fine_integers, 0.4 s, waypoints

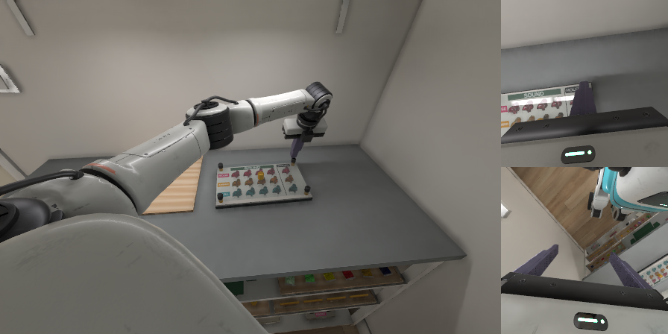R 293 -231 383, 0 0 -100, 0 100 0, 128. L 680 342 72, 22 26 -94, 77 -64 0, 0. Base. Head 43 39. Camera 133 58 487, 57 53 -63, 68 -73 0
29254,-23149,38303,22,31407,6,12800,68048,34182,7231,-26815,-12520,-4672,0,0,0,0,7502,6811

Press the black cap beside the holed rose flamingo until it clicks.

29248,-23143,38306,21,31407,7,12800,68140,34121,6724,-26823,-12502,-4693,0,-9,0,-1,7499,6811
